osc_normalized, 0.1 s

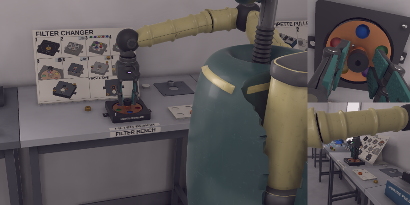R 655 37 62, 0 0 -100, 36 93 0, 38. Base. Camera -641 756 717, 76 -50 -41, -53 -85 4

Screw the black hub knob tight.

[0.000, 0.004, 0.002, -0.002, -0.003, 0.297, 0.53, 0.000, 0.000, 0.000]
